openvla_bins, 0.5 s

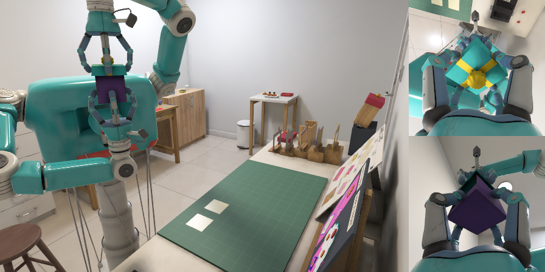R -244 -113 644, -4 -94 -33, -39 -29 87, 60, tips 0 -37 123, 40 0 123, 0 37 124, -39 0 124. L -245 -174 622, -1 94 33, 37 31 -87, 74, tips 0 45 123, 45 0 123, 0 -43 123, -43 0 123. Camera 579, -4 -94 -33

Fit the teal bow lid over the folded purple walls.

128 128 128 128 128 128 119 128 128 128 128 128 128 128 128 128 128 128 128 127 137 132 128 128 128 121 128 128 128 128 128 128 129 128 128 128 128 128
